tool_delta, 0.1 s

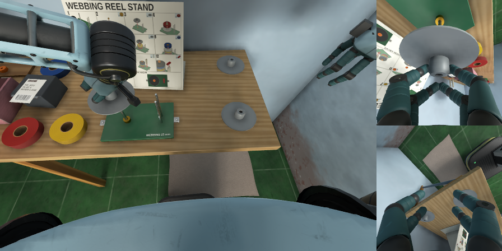R 418 310 361, -17 98 12, -57 0 -82, 51, tips 18 -34 131, 19 33 131, -19 33 131, -19 -33 131. L -239 319 309, -55 74 39, -58 1 -82, 30, tips 19 23 131, 19 -24 131, -19 -6 126, -19 6 126. Base. Camera 1304, 0 87 50, 100 0 0

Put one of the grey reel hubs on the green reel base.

R500500500500500500501t500500500i500500500m500500500r500500500 L504500506500500500485t500481494i500531487m500511494r500489493 B500500500
